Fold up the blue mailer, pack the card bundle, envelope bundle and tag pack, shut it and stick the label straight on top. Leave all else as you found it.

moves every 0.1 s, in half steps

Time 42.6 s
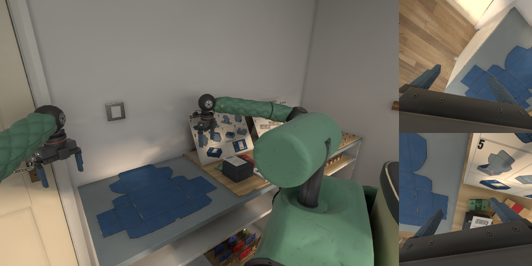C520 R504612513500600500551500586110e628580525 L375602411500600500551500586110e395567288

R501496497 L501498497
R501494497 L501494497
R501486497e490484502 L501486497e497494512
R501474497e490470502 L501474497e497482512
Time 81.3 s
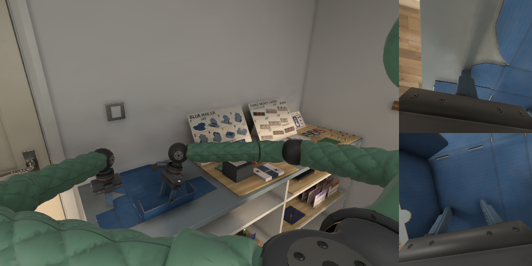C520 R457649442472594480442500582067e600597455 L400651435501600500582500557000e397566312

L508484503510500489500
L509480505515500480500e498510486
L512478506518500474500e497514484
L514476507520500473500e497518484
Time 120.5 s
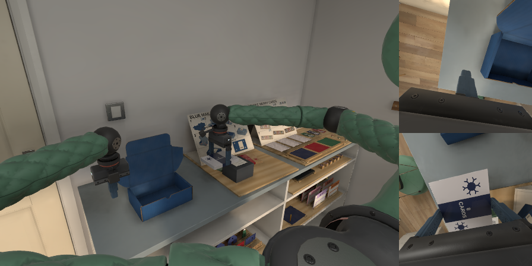C520 R515616471501600500443501583108e644565466 L420617405494599508581500558000e393554278

R399500455e389504500
R402500456
R402498456500498500500
R401502454
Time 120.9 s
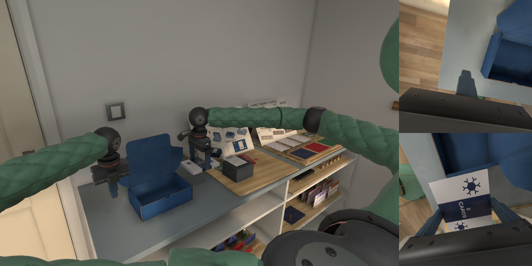C520 R492617461501600500443501582108e622565465 L420617405494599508581500558000e393555278

R401504454e386510479
R399502455501498502500e386502474
R398504453e388504469
R400510452e385512464
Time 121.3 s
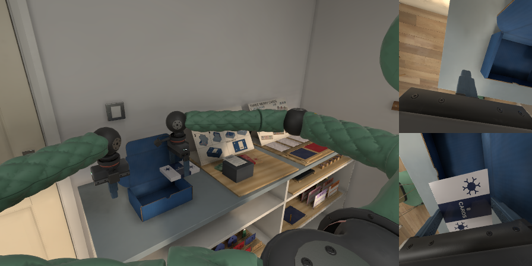C520 R470619452501600500442501581108e599565460 L420617405494599508581500558000e393555278

R410516454
R424524456
R443526465
R463520473
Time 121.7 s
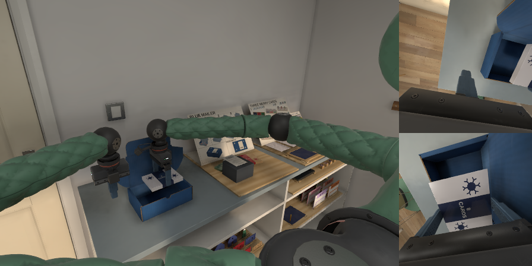C520 R454625444501600500442500581108e582568453 L420617405494599508581500558000e393555278

R484510485
R497500495
hold
hold
hold
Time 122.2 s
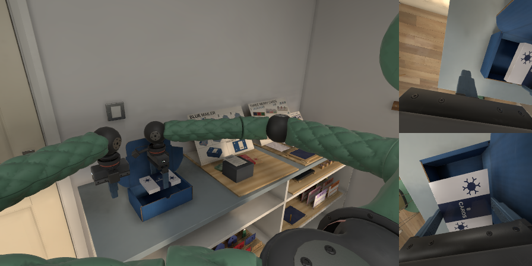C520 R453626442500600500442500581108e579570452 L420617405494599508581500558000e393555278

hold
hold
hold
R505512502
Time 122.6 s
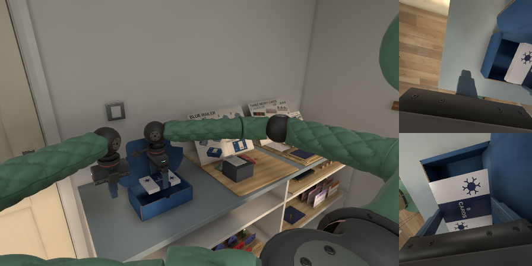C520 R453626443500600500442500581108e579570452 L420617405494599508581500558000e393555278

R505532502
R503550501e484530490
R502558499e486532489
R504562498e488542488
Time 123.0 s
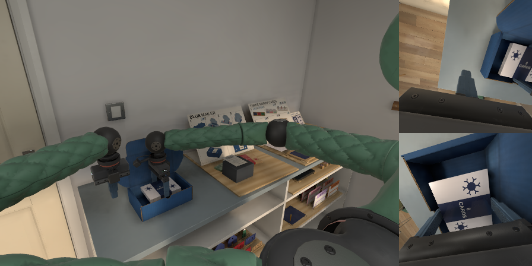C520 R453638443501600500442500581108e579574452 L420617405494599508581500558000e393555278

R504556498e488538488
R504542498
R504532498
R502516499
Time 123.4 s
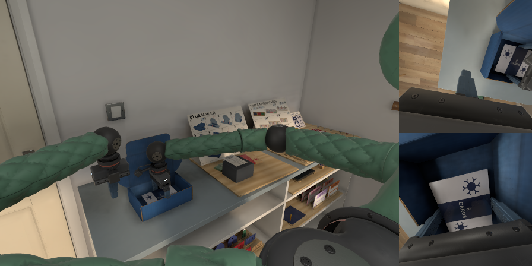C520 R453647443500600500442500581108e579580451 L420617405494599508581500558000e393554278

R502508499
R502502499
R504500498500500500510
R504498498
hold
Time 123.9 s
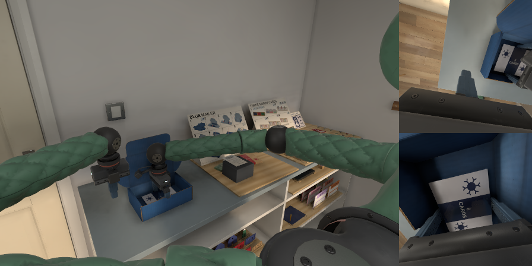C520 R453649443500600500442500581108e579581451 L420617405494599508581500558000e393554278

hold
hold
hold
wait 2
R502490499
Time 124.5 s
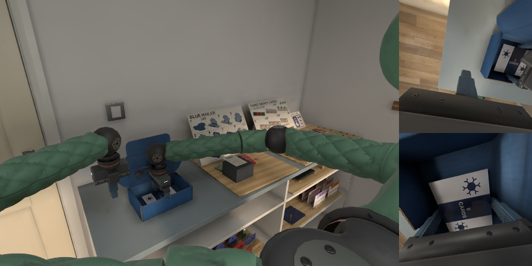C520 R453649443500600500442500581110e579581451 L420617405494599508581500558000e393554278

R502480499
R502466499
R504450500
R504432500e488470499
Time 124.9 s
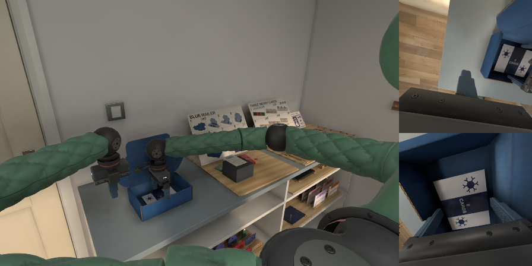C520 R453642443500600500442500581110e580578451 L420617405494599508581500558000e393554278

R510422502e496464502 L509496505
R546428518e530472517 L536502534
R587446538498502501487e568482532 L568506568
R613452555498520501500e591486537 L590508588
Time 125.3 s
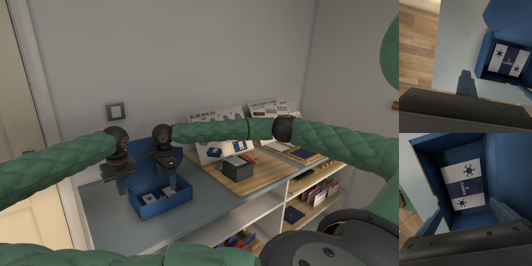C520 R462628447500600500442500582110e590571456 L427618413494599508581500558000e393554288

R620452561498540501474e600488534 L595506592499500498500
R614458559497548499500e592492527 L594502586
R610464559497550499487e590496522 L595496579499500498500
R608474564499550498500e594500517 L600490574498500496500
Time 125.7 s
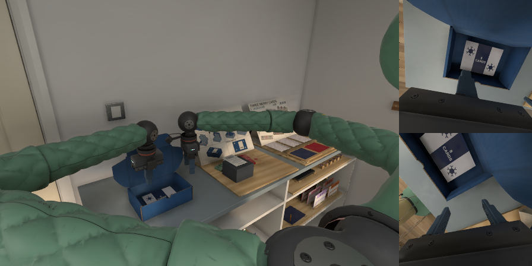C520 R486619460499600499472501596071e614567463 L447619432495600507581500558000e397552313

R606484569499550498487e590502513 L602486571498500496500
R606486574498552501500e588506509 L606486574
R601484574498550501487e584506504 L602484575499502498500
R604486575497552499500e580504502 L601486578498504496500
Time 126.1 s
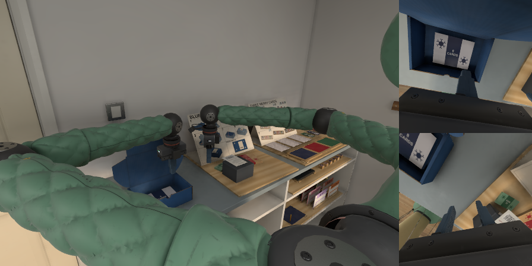C520 R509616476499600498509502600045e636566466 L469617448497600505582499558000e406550337

R604490575499554498487e577504499 L599488582498506496500
R601490572500556500500e573502496 L592490582498508496500
R599490573500558500487e568500494 L591490585499508498500
R600492574498558501500e563506492 L593492589499510498500
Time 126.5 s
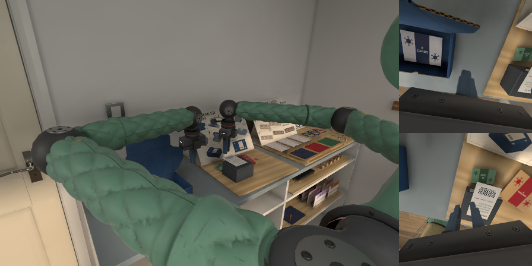C520 R531615493498600498550502587019e655565465 L490615467500600503584498554000e419550359

R600492574498560501489e562504491 L594492590498510496500
R597492574500560500500 L591492590500510496500e591516598
R598492575499558498495 L591494590501512497500e600516599
R592492573500546500500 L587492589502512499500e606510593
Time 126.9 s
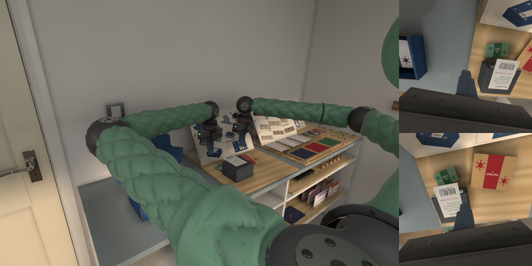C520 R552614510497600498583504556000e671564462 L510614487503600502589497546000e438551380

R592500573500534500500 L585500590500510500500
R592506578500522500500 L585506595500510500500
R588512582500514500500 L582514598502510499500e635530584
R582526583502512499500 L576528599502512499500e646536579
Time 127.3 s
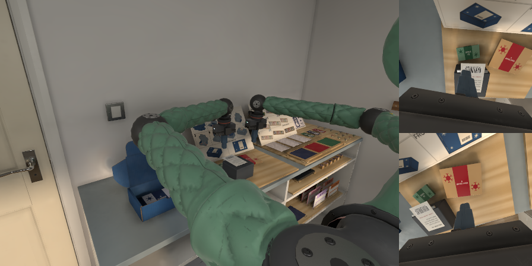C520 R573616527496600498592504539000e681565459 L529616508503600500592497539000e463554398

R574538576502510499500e493512503 L568538592503510501500e651542570
R556560557502508499500e488532503 L552560568503508501500e631556553
R534574535502504499500e484544503 L531574543e600562532
R512570512e478542504 L509568518e563556521
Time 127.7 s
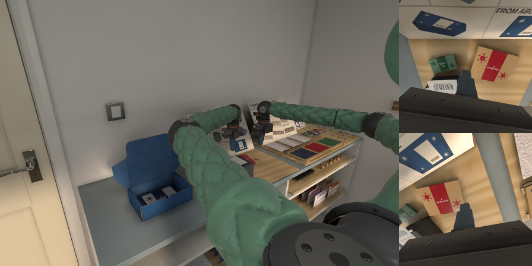C520 R585629540496600498594504534000e683570458 L542629524503600500594497534000e485562408

R501548502 L497550504
R497526495 L494528496
R499512494 L499512494502502499500
L500502496
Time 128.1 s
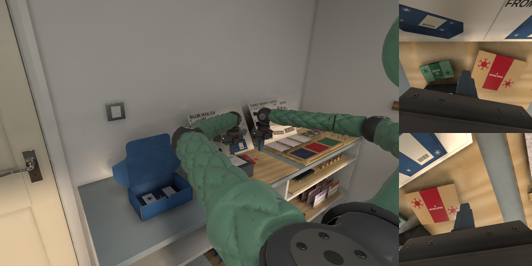C520 R586637541497600499594503534000e684573457 L542637525503600501594497534000e487566408

hold
hold
hold
hold
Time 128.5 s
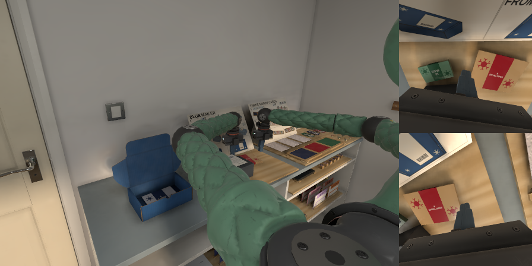C520 R586637541497600499594504534000e683573457 L542638525503600501594496533000e487567408

hold
R496494495 L497494495
R496494495 L497494493
R496494495 L495494494
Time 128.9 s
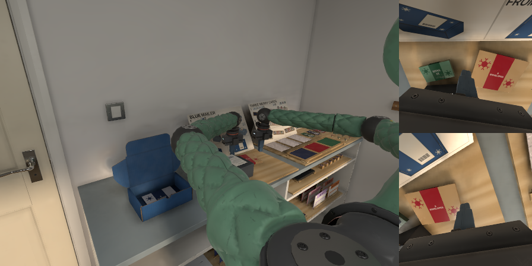C520 R585637541497600499594503534000e683573457 L541637524503600501594496533000e486567408

hold
hold
hold
R502516495500502500500 L504516500
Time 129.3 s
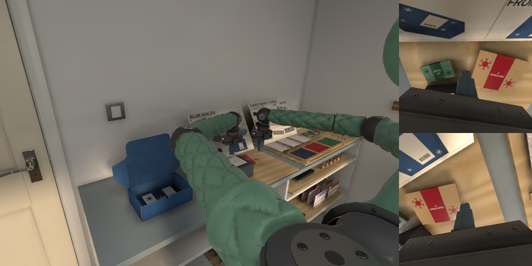C520 R585637540497600499594504534000e683573457 L541637524503600501594496533000e486566408

R504534494 L508534503500502500500
R502540495500502500500 L507538501
R498534496 L504532498
R496524495 L503524496
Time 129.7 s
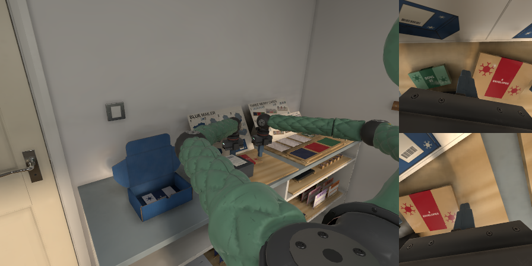C520 R585646540497600498594504533000e683577457 L543646525503600501595497532000e489572408

R493512494 L505514497
R492502493 L506502499
R490498494 L508498498
R490496494 L508496498
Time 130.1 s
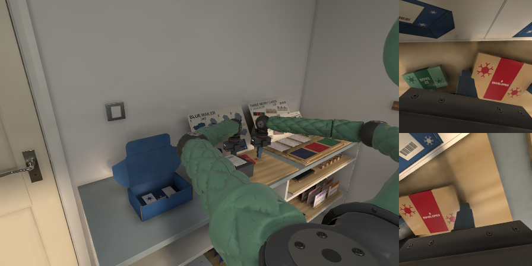C520 R584647539497600499594504533000e682578457 L544647526503600501595496532000e491573409

R490496494 L508498498e546508513
R493496494 L506498499
R491496495 L509496500
hold
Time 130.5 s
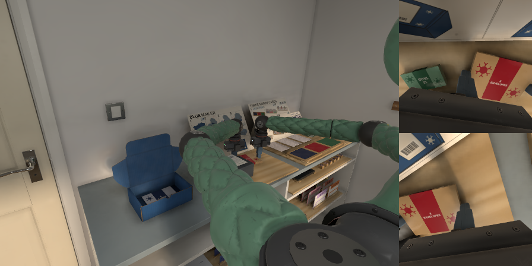C520 R583647539497600499595503532000e681578457 L545647526503600501594497533000e493572409

R490496494
Re478506506
hold
hold
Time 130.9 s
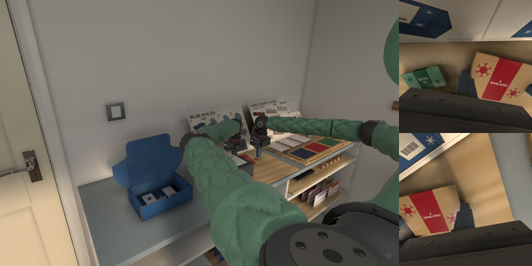C520 R583647539498600499595502532000e681578457 L545647526502600500594498533000e493572409

R490476494 L510476498
R490452494 L510452498
R490422494 L509422496
R492402493e483466510 L511402495
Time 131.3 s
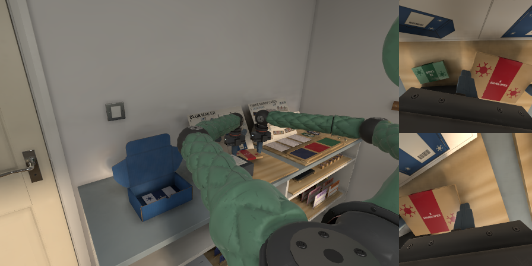C520 R583637539498600499595502532000e682575458 L545636526502600501594498533000e491568409

R494388492499496503500 L512390492501498497500e523458507
R489392485499494503500 L509394482501496497500e513456505
R460418463499492503500 L483418459501494497500e469466490
R431450440499492503500 L452450436501492497500
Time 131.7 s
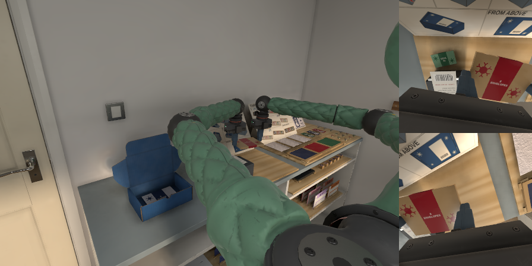C520 R578618533498600499593502537000e681566459 L540617518501600501593498537000e477554404

R411476425499492503500 L432476422500492496500
R408486422499492503500e453508513 L428488419500494496500
R407494420499492503500e448506516 L429494416498494496500
R411494420499492503500 L432492417499494498500e420508454
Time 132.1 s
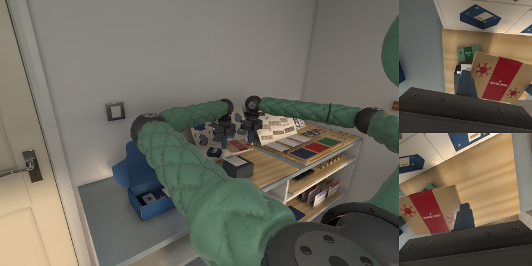C520 R562617520498600499591502541000e677565460 L525617503502600501591498541000e459553396

R410496419499492503500 L432496417499494498500e420512447
R409490421499492503500 L431490420501494497500e423502446
R409496419499492503500 L429496416500494496500e423510439
R409496419499494503500e431522513 L430496418500494496500e429514439
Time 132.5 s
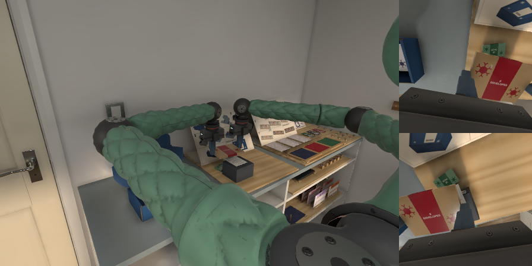C520 R545616504499600499589502545000e667565463 L508616486502600502589497545000e439552381

R407494420497494504500e426522513 L428496419499494498500e432512435
R409498421497492504500e424518512 L430498423499494498500e440510438
R408496427499492503500e417512511 L428496428500494496500e439510432
R404500428499492503500e407514509 L424498430500494496500e442514430
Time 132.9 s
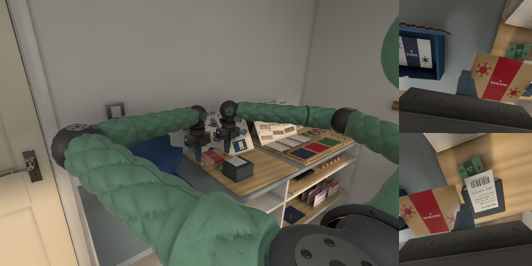C520 R526616490499600499587502549000e654566465 L491616470502600502587497549000e423551364

R398502429499492503500e403514506 L416500431501492497500e447512430
R395502433499492503500e400514503 L415502434501492497500e452512432
R397502436497492504500e400516499 L415502438501494497500e457514432
R398504440498494505500e394514497 L418502439501494497500e459518433
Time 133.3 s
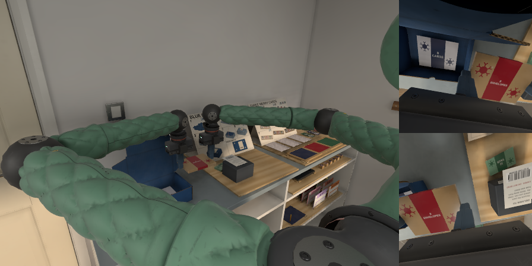C520 R506618477499600498584502554000e635567466 L471618456502600502584497554000e410552346

R397504438500494504500e396516490 L416504440501494497500e464514429
R397504438499492503500e392514487 L416504440501494497500
R397508436e392516483 L416506440499494498500
R402514438500494504500e399522479 L420514443
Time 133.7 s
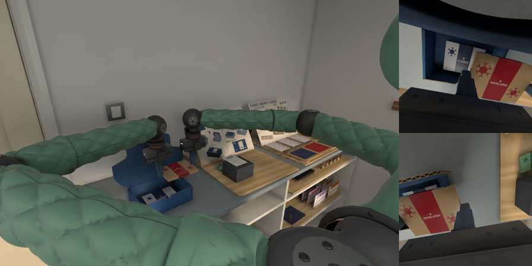C520 R485620466499600498582502557000e615568464 L451620442502600501582498558000e402553327

R411520443e407522478 L428518450501498497500
R422524448e411526476 L437522457
R435520456e427524477 L450520464
R451514466e440518480 L466514476
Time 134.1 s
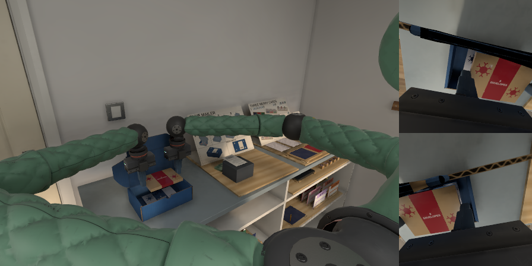C520 R470625457499600499581502558000e599570460 L437625433502600502581497558000e397556313

R473506480 L489506490
R490498487 L504498498
L510496502502500499500
hold
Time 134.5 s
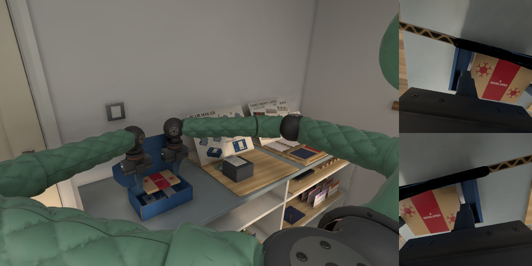C520 R468626456499600499581502558000e596571459 L435626432502600502581498558000e396557311

R494496492
R494500492 L508498503
R494516492 L510514502
R497534493 L511534504
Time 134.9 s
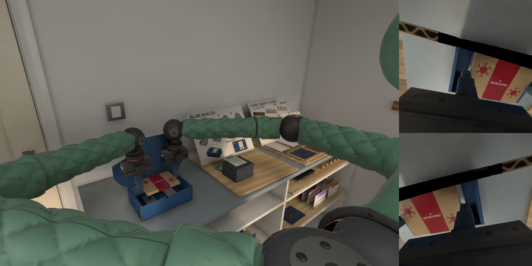C520 R468629456499600499581502558000e596572459 L435629432502600502581498558000e396557311

R497550493 L511550504
R497556493 L511556504
R494552492 L510552502
R496540491e482528491 L510540502
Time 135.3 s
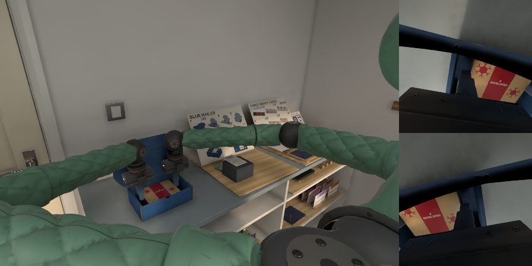C520 R468641456499600499581502558000e596579458 L435641432502600501581498558000e396562312

R496526491e485520492 L510526502e505514520
R496514491e485518492 L510514502
R496506491 L510504502
R497502493 L508502503
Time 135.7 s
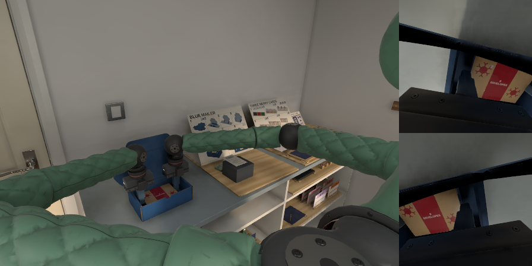C520 R468645456498600499581502558000e596580458 L435645432502600502581498558000e397563312

R500498496 L505500502
R504498498 L502498499
hold
L502496499
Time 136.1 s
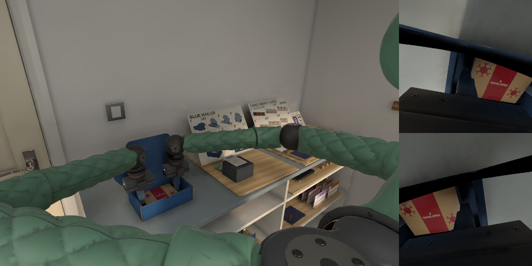C520 R468645456498600498581503558000e597581458 L435645432503600502581497558000e397564312

R502496499498500501500
hold
hold
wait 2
R504498498 L504496500
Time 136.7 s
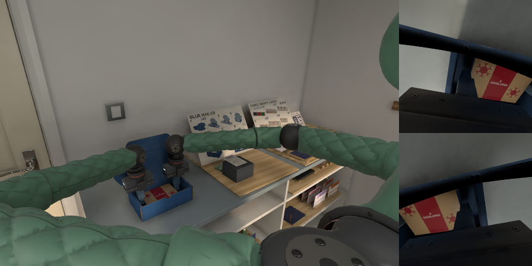C520 R468645456497600498581503558000e597581458 L435645432503600502581496558000e397564312

R506498499 L507496501
hold
hold
hold
R508496503 L498496496
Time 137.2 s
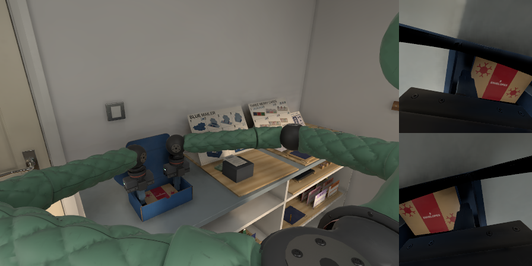C520 R469645456497600498581503558000e597581458 L435645432503600502581497558000e397564312

R512492506 L495492494
R511474504 L495474494
R507454501 L498454496
R505436502 L501434497
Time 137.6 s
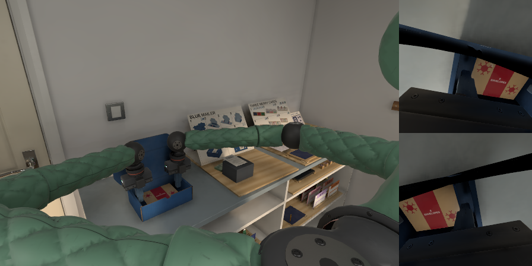C520 R470640457497600498581504558000e599579459 L434640432503600502581496558000e396562310

R508422503500500500510e492466502 L501420493
R528414511500498500500e511458508 L494406478502506499500e496470486
R552420522500496500527e533464513 L487398464504516500509e493468461
R584438537502494499500e561478517 L480408467513536500500e492482451
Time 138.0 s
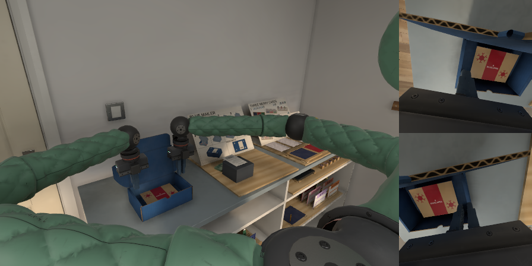C520 R476624460497600498580503559021e605570461 L432621427503600504584495554000e395555303

R606458551502492499525e584490518 L477428480521556499515e494496450
R614474563499492498500e592494516 L475448490523564498500
R608482573499492498519e583494512 L473458495523566498506
R593486589501492497500 L471462496526566499500
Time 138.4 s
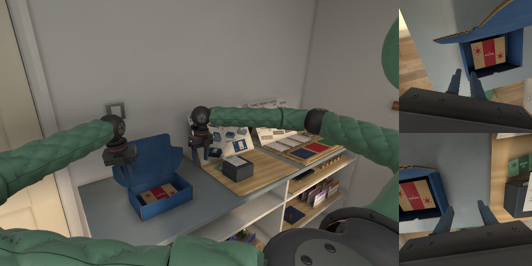C520 R499617473498600499577502564065e626567465 L426609424510598518599488510021e393555290

R578490603501492497518 L473462495526566499507
R560496609501492497500 L475462494525564497500e499508479
R559502620502492499518 L473462495525566497507e499504485
R561508610502492499500 L476464500526566499500
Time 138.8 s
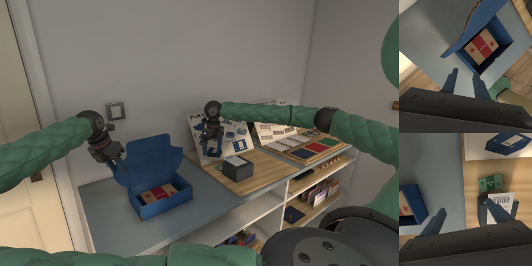C520 R513617497499600499572501569102e637566466 L420601424524593529591489460035e393556282

R567518603502492499505e515508499 L473466504526564499505
R556548571502494499500 L468472517523558498500
R537576536 L464486532520550500500
R519580511502498499500 L469500541512530501500
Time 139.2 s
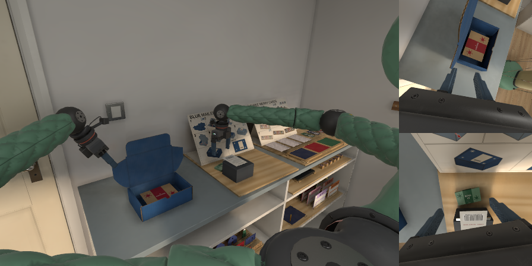C520 R524627513500600499570500572107e643570465 L412596428538587531565499424040e393559284

R505562502 L474510543504510500500
R503532496 L488506526
R503508496 L499500507
hold
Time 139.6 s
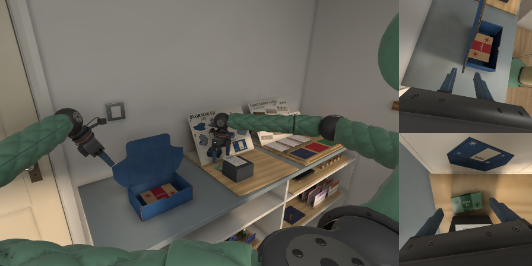C520 R525636513500600500569500572107e643574465 L408599434540587530561500421040e393560289

hold
R504524500e479514499
R505550502e483522497
R506554499
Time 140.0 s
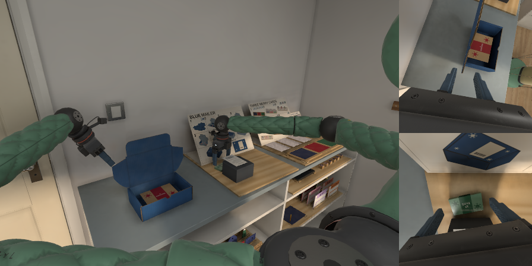C520 R525641513500600500569500572107e643576465 L409598434540587531561500421040e393560290

R504540498
R504520498
hold
hold
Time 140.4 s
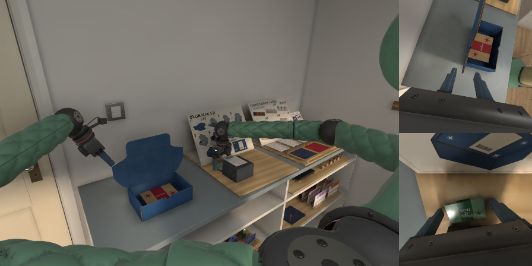C520 R526647513500600500569500572107e643579465 L409598434539587531561500421040e393560289

R502496499500500500473
hold
hold
hold
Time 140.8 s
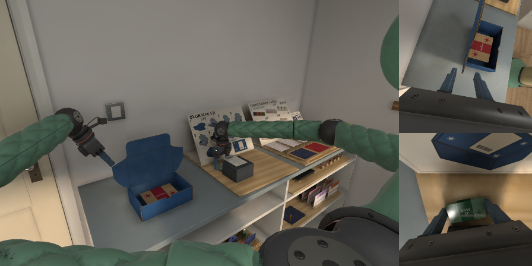C520 R525647513501600500569500572085e643579465 L409598434539587531561500421040e393560290

hold
hold
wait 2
R484476512
R464452522500502500500
